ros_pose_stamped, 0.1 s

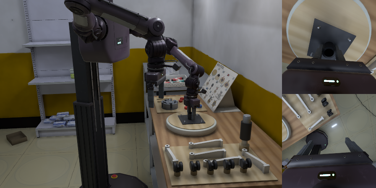R 442 -321 337, 0 0 -100, 0 -100 0, 110. L 476 201 66, 0 0 -100, 68 -73 0, 39. Base. Camera 797 -1302 693, -38 88 -30, 92 39 -3
right_pose: {position: {x: 0.4421, y: -0.3210, z: 0.3372}, orientation: {x: 1.000, y: 0.000, z: -0.001, w: 0.000}}
right_gripper: {position: 0.1100}
left_pose: {position: {x: 0.4756, y: 0.2005, z: 0.0657}, orientation: {x: 0.930, y: 0.367, z: -0.001, w: 0.001}}
left_gripper: {position: 0.0386}
base: {forward: 0.0000, left: 0.0000, turn_left: 0.000}

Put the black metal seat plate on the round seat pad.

right_pose: {position: {x: 0.4423, y: -0.3207, z: 0.3372}, orientation: {x: 1.000, y: 0.000, z: -0.001, w: 0.001}}
left_pose: {position: {x: 0.4754, y: 0.2005, z: 0.0661}, orientation: {x: 0.930, y: 0.367, z: -0.001, w: 0.001}}
left_gripper: {position: 0.0556}
base: {forward: 0.0000, left: -0.0003, turn_left: 0.000}
